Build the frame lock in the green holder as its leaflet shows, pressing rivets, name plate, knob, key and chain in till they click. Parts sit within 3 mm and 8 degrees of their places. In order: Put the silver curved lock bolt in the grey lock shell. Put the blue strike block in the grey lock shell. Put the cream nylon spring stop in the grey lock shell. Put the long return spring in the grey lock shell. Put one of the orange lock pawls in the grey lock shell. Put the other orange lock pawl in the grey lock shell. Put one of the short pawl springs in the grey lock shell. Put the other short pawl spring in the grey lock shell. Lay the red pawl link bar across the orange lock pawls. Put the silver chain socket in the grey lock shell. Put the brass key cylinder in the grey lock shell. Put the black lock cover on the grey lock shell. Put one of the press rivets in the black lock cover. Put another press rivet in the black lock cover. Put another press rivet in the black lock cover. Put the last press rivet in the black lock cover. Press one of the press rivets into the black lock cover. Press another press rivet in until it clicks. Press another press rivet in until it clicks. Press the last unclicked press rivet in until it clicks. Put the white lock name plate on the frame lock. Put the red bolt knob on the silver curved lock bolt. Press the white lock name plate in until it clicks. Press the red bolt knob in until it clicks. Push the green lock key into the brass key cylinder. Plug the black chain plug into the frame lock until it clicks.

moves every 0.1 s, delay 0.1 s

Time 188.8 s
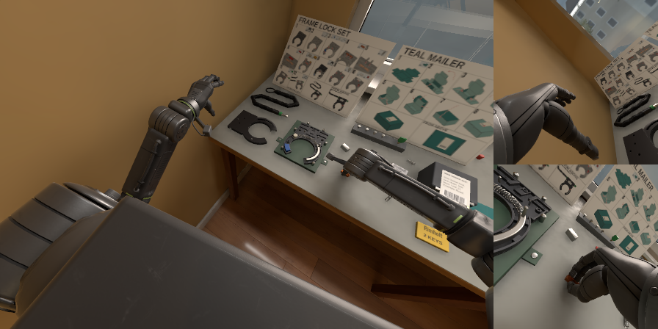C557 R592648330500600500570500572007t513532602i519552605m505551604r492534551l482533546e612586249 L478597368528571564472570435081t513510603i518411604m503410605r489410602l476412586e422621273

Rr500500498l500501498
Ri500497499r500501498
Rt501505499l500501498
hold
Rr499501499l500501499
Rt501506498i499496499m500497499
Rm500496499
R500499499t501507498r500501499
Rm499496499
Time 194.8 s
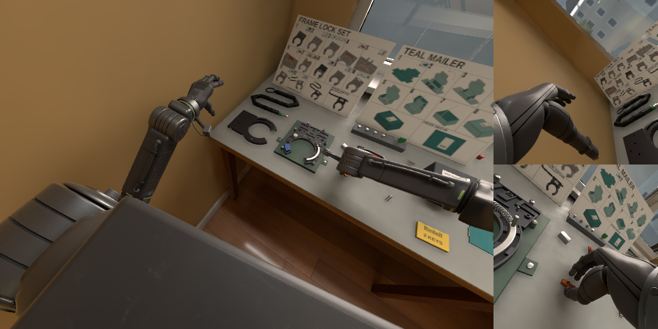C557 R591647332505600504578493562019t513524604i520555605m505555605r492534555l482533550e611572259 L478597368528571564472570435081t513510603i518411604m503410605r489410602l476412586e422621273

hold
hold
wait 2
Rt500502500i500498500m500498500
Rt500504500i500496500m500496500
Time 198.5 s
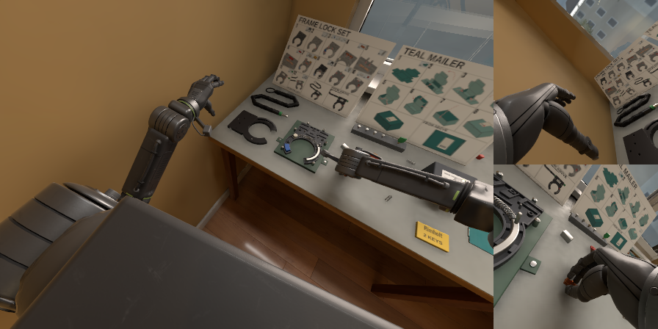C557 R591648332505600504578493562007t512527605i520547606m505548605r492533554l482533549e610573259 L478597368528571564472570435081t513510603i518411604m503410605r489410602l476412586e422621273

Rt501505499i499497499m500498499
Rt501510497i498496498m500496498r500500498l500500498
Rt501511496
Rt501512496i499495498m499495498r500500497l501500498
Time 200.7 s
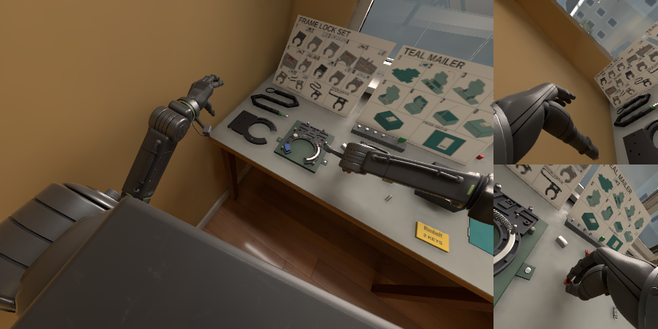C557 R591642332505600504578493562005t512529605i520546606m505546606r491536547l482535543e612568259 L478597368528571564472570435081t513510603i518411604m503410605r489410602l476412586e422621272

hold
R498492503500499500500e498491505
R495484510500497500500e495483510
R490480522500495500500e489483517
R484482533500493500500e483489521
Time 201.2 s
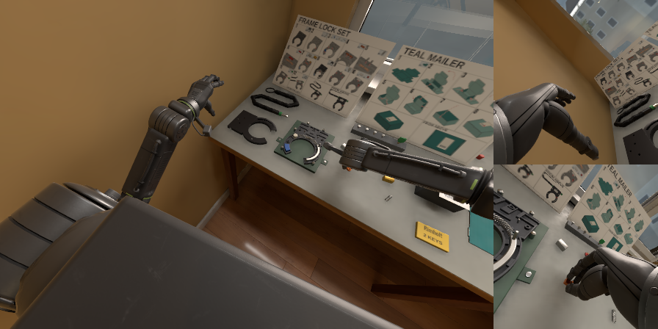C557 R590639334505600504577493564005t512529605i520546606m505546606r491536547l482535542e611565261 L478597368528571564472570435081t513510603i518411604m503410605r489410602l476412586e422621273

R480488544500492500500e474497528
R477493551500491500500e467502531
R475497555501491500500
R474499555501491500500
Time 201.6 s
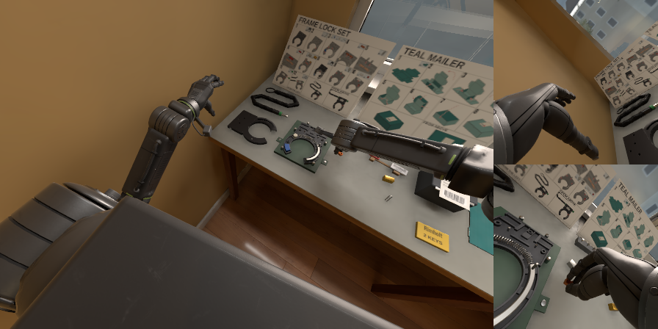C557 R584635349505600504571494571005t512529605i520546606m505546606r491536547l482535542e604563269 L478597368528571564472570435081t513510603i518411604m503410605r489410602l476412586e422621273

R475501551501491500500
R478504546501492500500
R482508537502493500500
R487511528502495500500
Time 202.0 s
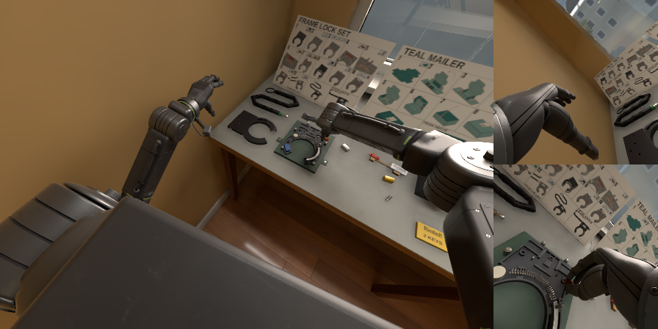C557 R575632371504600504565494576005t512529605i520546606m505546606r491536547l482535542e587562283 L477593375529571564471570435081t513510603i518411604m503410605r489410602l476412586e420617280

R491511519502496500500
R495509512501497499500
R497506506
Rt500510497
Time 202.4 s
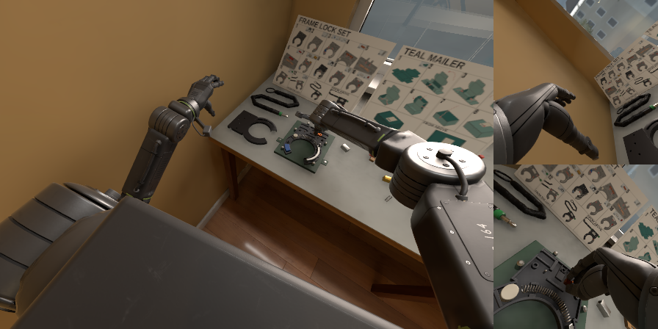C557 R572636378504600505561494579005t512529605i520546606m505546606r491536547l482535542e577567287 L477593375529571564471570435081t513510603i518411604m503410605r489410602l476412586e420617279

hold
hold
hold
hold
hold
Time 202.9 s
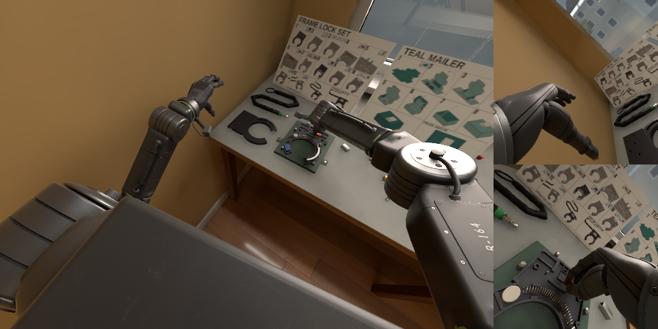C557 R572636378505600505561493579005t512529605i520546606m505546606r491536547l482535542e575568288 L477593375529571564471570435081t513510603i518411604m503410605r489410602l476412586e420617280

hold
hold
R501499498
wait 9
R500500499500499501500
R500501498500498501500
R500502498500497501500
R500504498
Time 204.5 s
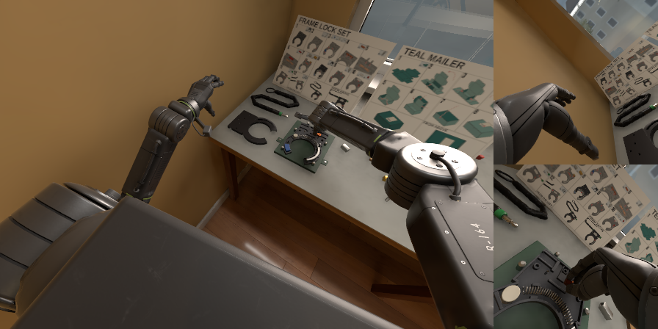C557 R572637378504600505560493580005t512529605i520546606m505546606r491536547l482535542e575568288 L477593375529571564471570435081t513510603i518411604m503410605r489410602l476412586e420617280

R500505499
R500505499
R500505498
R501503498
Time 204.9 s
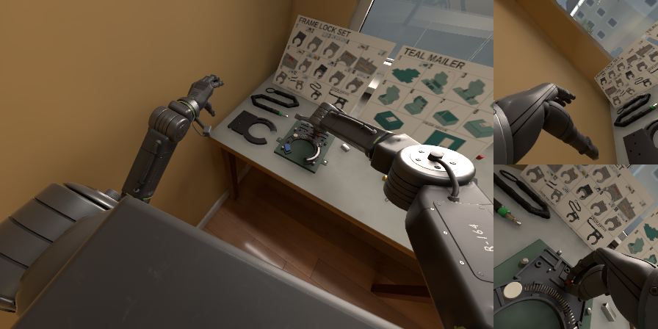C557 R572642374503600505557494582004t512529605i520545605m505546606r491536547l482535542e577574283 L478597368528571564472570435081t513510603i518411604m503410605r489410602l476412586e422621272

Rt501510497i499497499m500494497
hold
hold
Rt500505499i500499500m500497499
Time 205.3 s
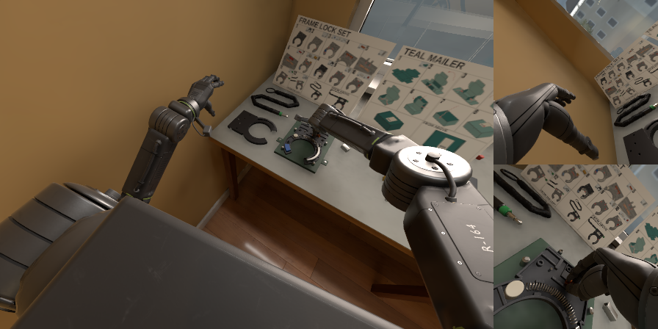C557 R572643374503600505557494582002t512530605i519543605m505546605r491536547l482535542e577574283 L478597368528571564472570435081t513510603i518411604m503410605r489410602l476412586e422621272

Rt499500500i501500500m499500500
Rt500499500i500501500m500501500
Rt500499500i500502500m500502500
Rt500498500i500503500m500503500
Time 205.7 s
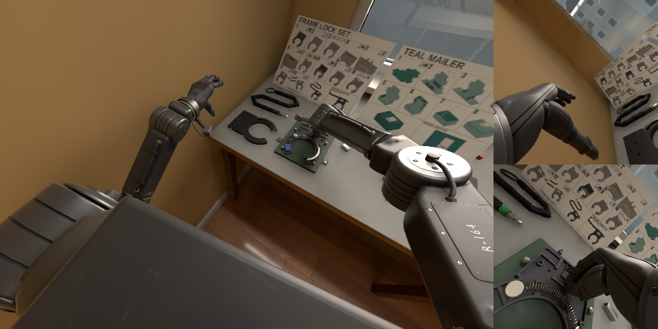C557 R572643374503600505557494582004t512528605i520543605m505547606r491536547l482535542e577574283 L478597368528571564472570435081t513510603i518411604m503410605r489410602l476412586e422621272

Rt500498500i500504500m500503500
Rt501495499i501510500m500507500r500500502l500500502
Rt501497499i500511500m500508500r500499503l500499503
Rt501499500i500507501r500498506l500498505
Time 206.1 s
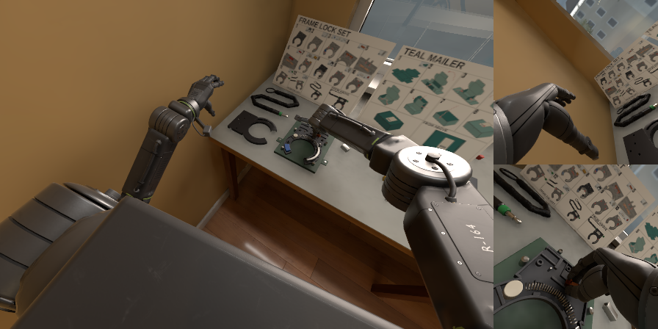C557 R572643373503600505557494582011t512525605i520548605m505550605r491536547l482535543e577574283 L478597368528571564472570435081t513510603i518411604m503410605r489410602l476412586e422621272

Ri500502501m501504500l500499503
R500498499m501500500r500500503
R500495498t500501500m500498500r500500502l500500501
R501489498r500500502
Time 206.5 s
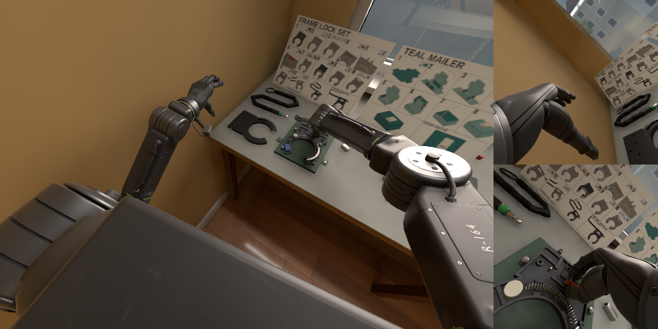C557 R572639378504600505558494581019t513524605i520554606m505557605r492534553l482533547e575570288 L477593375529571564471570435081t513510603i518411604m503410605r489410602l476412586e420617280

R501482498m500498500l501500501
R503478496l501500501
R507476493r500500501l500500501
R512479491l500500501
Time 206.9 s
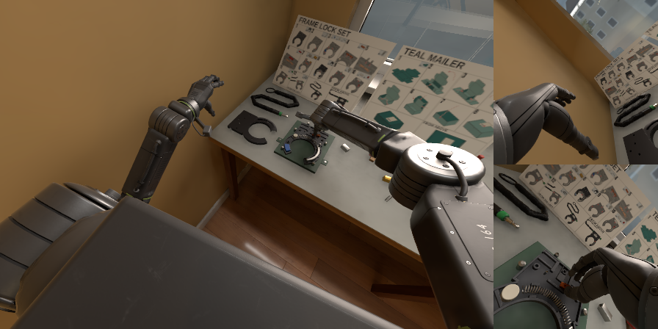C557 R572635378504600505558493581017t513525605i520554606m505554605r492534555l482533548e577567287 L477593375529571564471570435081t513510603i518411604m503410605r489410602l476412586e420617279

R513484490l500500501
R510490492
R506495494500500500500
hold
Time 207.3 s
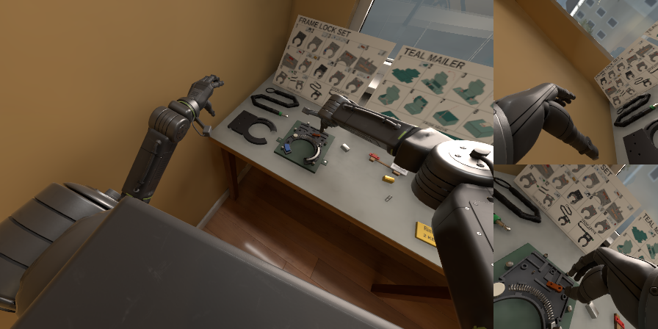C557 R576633371504600506557493582016t513525605i520554606m506554605r492534555l482533549e586568280 L478597368528571564472570435081t513510603i518411604m503410605r489410602l476412586e422621272

hold
hold
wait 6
R501502495497499502500
R501506491495499503500
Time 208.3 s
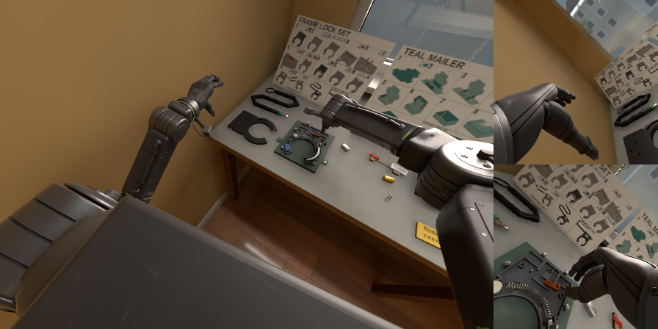C557 R576629375504600505558493581016t513525605i520554606m506554605r492534555l482533549e585563285 L477593375529571564471570435081t513510603i518411604m503410605r489410602l476412586e420617280

R501510489494499504500
R500513489494499504500
R500513493
R500510496497500502500
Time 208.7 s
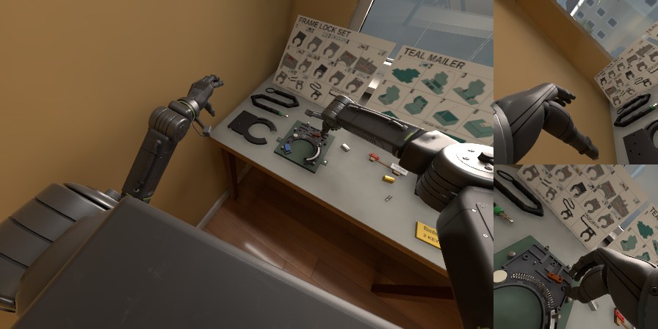C557 R576632372500600500558501582016t513525605i520554606m506554605r492534555l482533549e586564284 L477593375529571564471570435081t513510603i518411604m503410605r489410602l476412586e420617280

R499505498499500501500
hold
hold
hold
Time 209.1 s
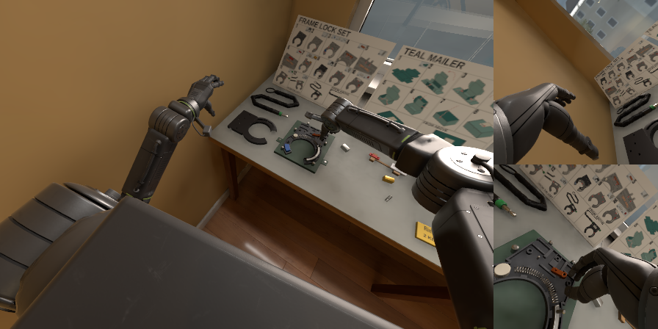C557 R576634371498600497557503582016t513525605i520554606m506554605r492534555l482533549e585566284 L477593375529571564471570435081t513510603i518411604m503410605r489410602l476412586e420617279

hold
R500501498
R500503497e499499500
R500504497
R500503498
R499502499
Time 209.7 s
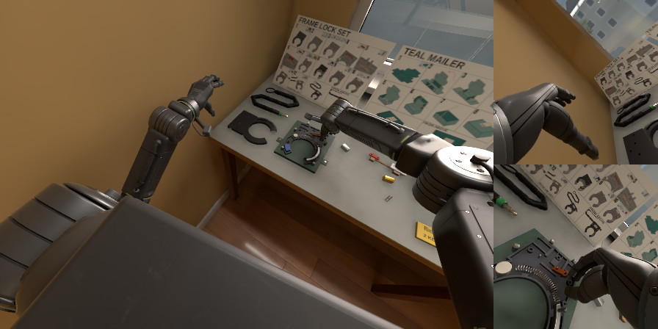C557 R576635371498600497557503582016t513525605i520554606m506554605r492534555l482533549e585566284 L477593375529571564471570435081t513510603i518411604m503410605r489410602l476412586e420617280

R499502499
R499502499
R500502499
hold
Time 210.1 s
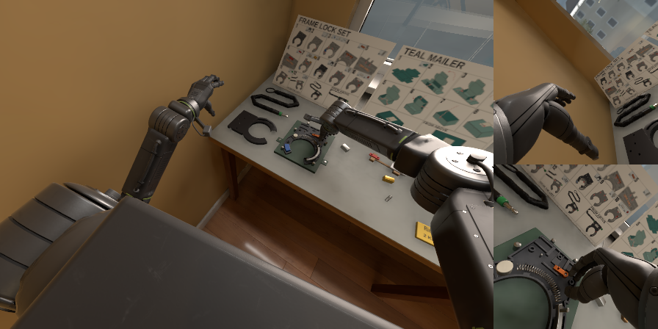C557 R575636371498600497557503582016t513525605i520554606m506554605r492534555l482533549e584566284 L477593375529571564471570435081t513510603i518411604m503410605r489410602l476412586e420617280

hold
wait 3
R500501498
R500503498
R501504498
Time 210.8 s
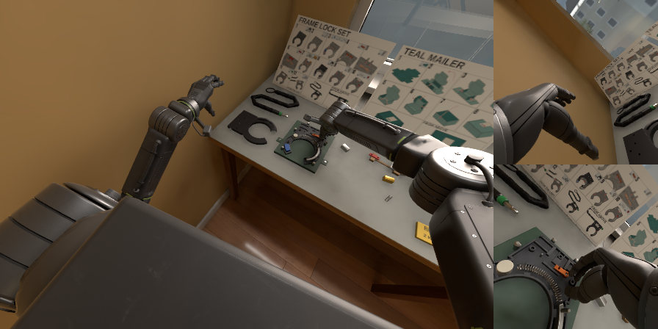C557 R575637371498600497557503582016t513525605i520554606m506554605r492534555l482533549e584566284 L477593375529571564471570435081t513510603i518411604m503410605r489410602l476412586e420617280

R501504498
R501503498
R501503498
hold
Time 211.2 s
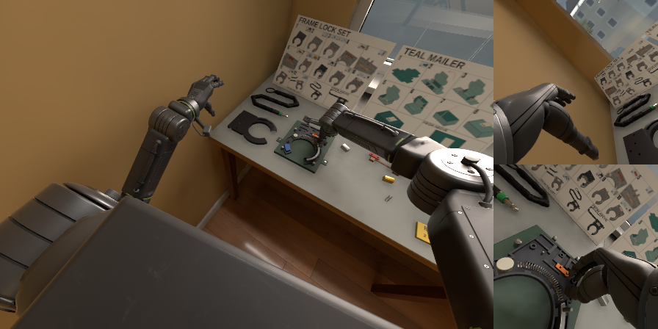C557 R576638371498600497557503582016t513525605i520554606m506554605r492534555l482533549e584567284 L477593375529571564471570435081t513510603i518411604m503410605r489410602l476412586e420617280

hold
hold
R500499498
R500495498
R501487498
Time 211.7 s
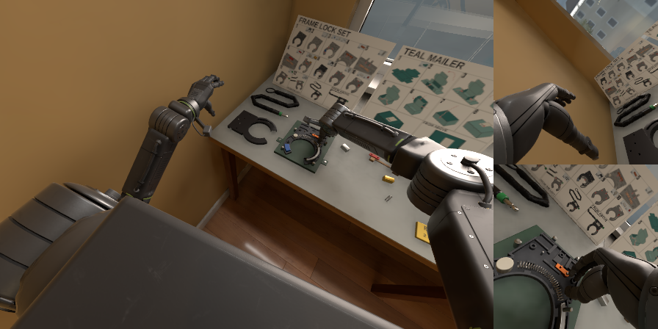C557 R576643366498600497556503583016t513525605i520554606m506554605r492534555l482533549e586572280 L478597368528571564472570435081t513510603i518411604m503410605r489410602l476412586e422621272

R502478498
R505474495
R507476493
R508481493
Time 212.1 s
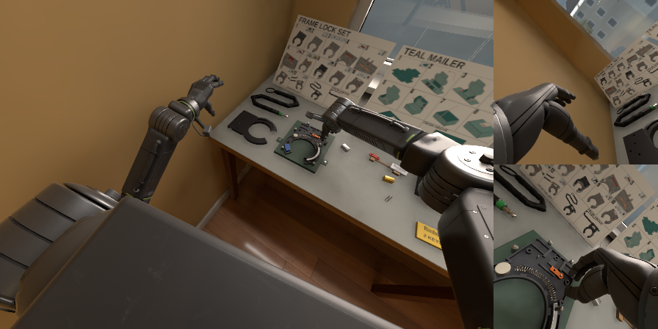C557 R577632370498600497557503582016t513525605i520554606m506554605r492534555l482533549e587564283 L477593375529571564471570435081t513510603i518411604m503410605r489410602l476412586e420617280

R507487495
R504492497
hold
R501498498
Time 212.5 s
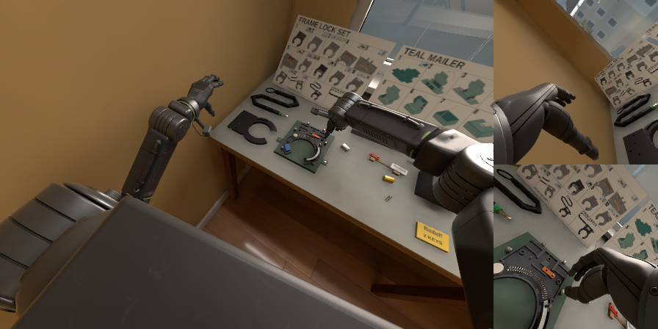C557 R578628369498600497557503582016t513525605i520554606m506554605r492534555l482533549e590561282 L477593375529571564471570435081t513510603i518411604m503410605r489410602l476412586e420617280

hold
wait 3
B500498501
B500492505
B501483511
